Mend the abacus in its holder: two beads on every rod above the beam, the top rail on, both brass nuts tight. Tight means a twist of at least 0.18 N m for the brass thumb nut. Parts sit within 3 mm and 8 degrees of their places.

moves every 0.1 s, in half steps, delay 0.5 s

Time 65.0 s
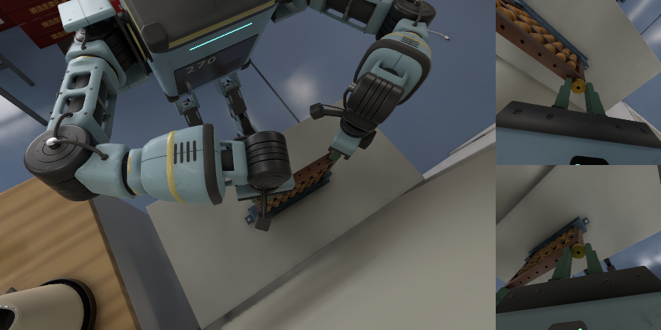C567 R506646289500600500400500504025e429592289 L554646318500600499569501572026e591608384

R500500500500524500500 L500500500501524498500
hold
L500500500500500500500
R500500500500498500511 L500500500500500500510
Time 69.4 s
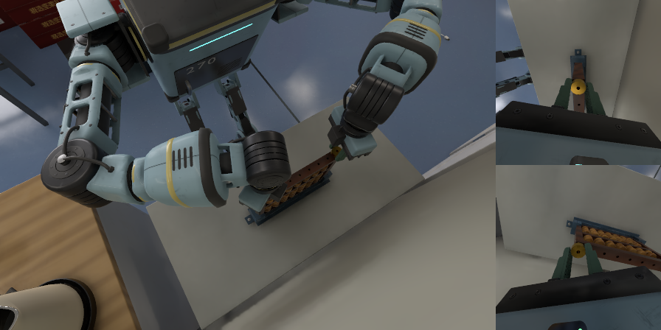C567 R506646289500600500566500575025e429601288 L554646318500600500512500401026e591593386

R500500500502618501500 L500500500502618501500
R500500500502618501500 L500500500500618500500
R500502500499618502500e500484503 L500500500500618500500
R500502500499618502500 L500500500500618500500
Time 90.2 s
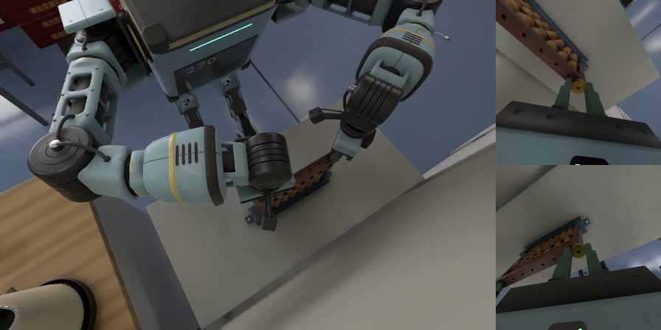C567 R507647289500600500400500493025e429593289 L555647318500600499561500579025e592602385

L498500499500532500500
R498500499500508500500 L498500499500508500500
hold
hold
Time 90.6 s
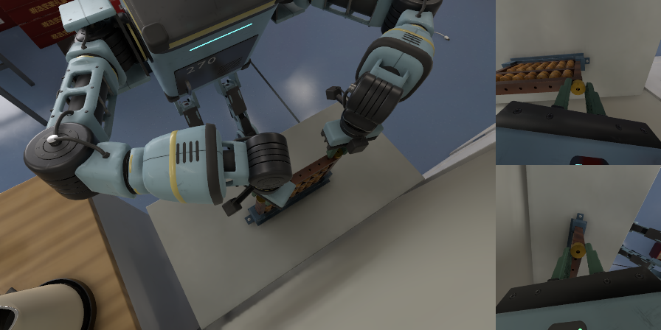C567 R507647289500600500431500573026e430590290 L555647318500600500600500503027e592603385

R501500498500500500520 L500500500500502500521
hold
R500500500 L500500500
hold
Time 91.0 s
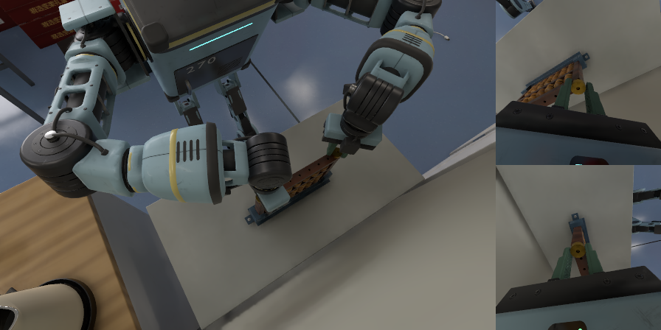C567 R507647289500600500452500588026e429590290 L555647318500600500598500478025e592603385

hold
R500486500 L500486500
R500470500 L500470500
R492460504494494495500 L501460508491494498500
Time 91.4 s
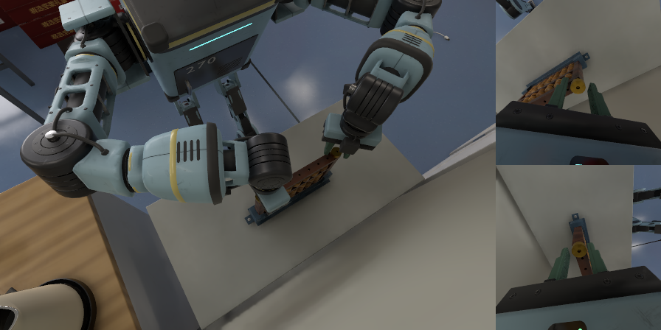C567 R507647289500600500452500588046e430590290 L554647318500600500597500478046e592603385

R481462508485488490500 L499462520483486499500
R463468516476480483500 L500470541472480500500
R444480527469474477500 L502478561462474500500
R433486531468472476500 L502484574457472499500e549498605
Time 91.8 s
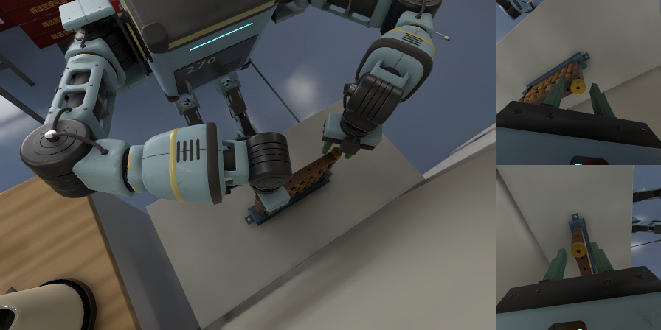C567 R507646289500600500452500588046e429590290 L554646318500600500597500478046e592603385

R431486534466472475500e390496511 L500486575457472499500
R434486534468472476500e395500517 L502488574462472500500
R439488530471474479500 L501488568463474501500
R451492525477478484500 L502490554472480500500
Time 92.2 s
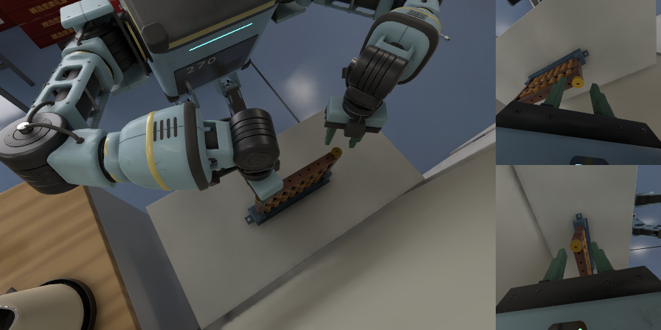C567 R501638292510599487443516581046e415585290 L555638324502599483599497489046e599600397

R466494519483484489500 L502492538480486499500
R482496509492492494500 L503496518490492500500
R495498503497498497500
R500500500
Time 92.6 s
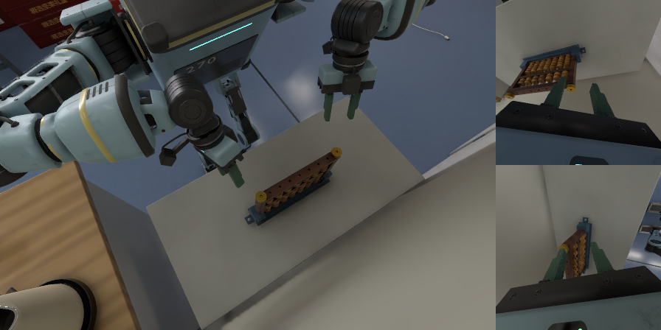C567 R487634299533589468434546560046e392585293 L555634340510589455599496512046e606601419

L500500500
hold
hold
hold
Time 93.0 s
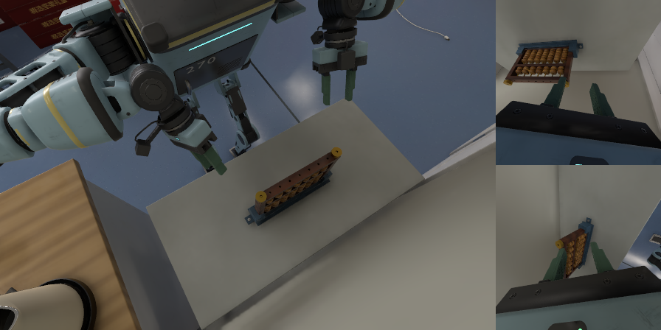C567 R480633302543582462433557547046e384588295 L555633347515582444598498522046e607602425

hold
hold
hold
hold
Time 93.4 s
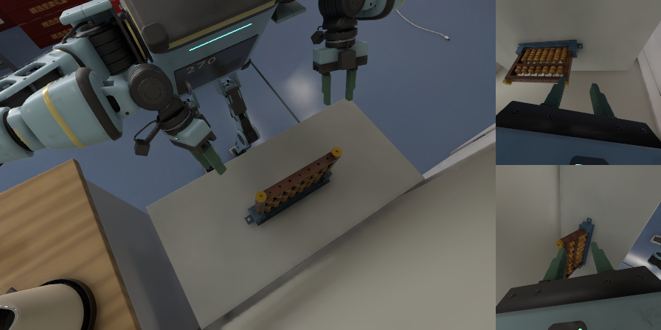C567 R480633302543582462433557547046e384588295 L555633347514582445598498522046e607602425

hold
hold
hold
hold
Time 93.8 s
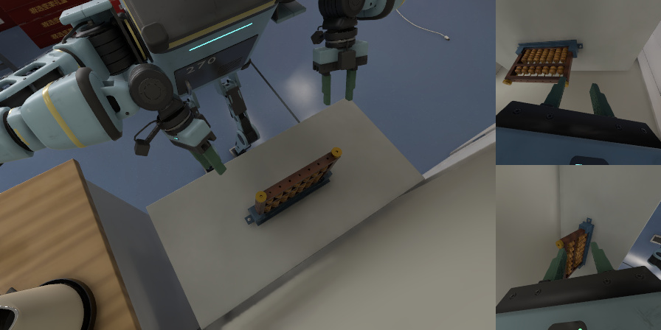C567 R480633302543582462433557547046e384588295 L555633347514582445598498522046e607602425

hold
hold
hold
hold
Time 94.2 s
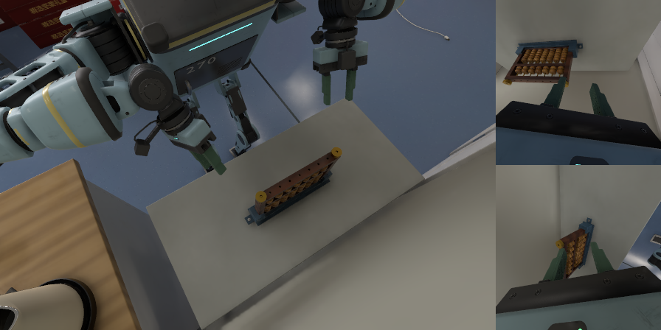C567 R480633302543582462433557547046e384588295 L555633347514582445598498522046e607602425

done
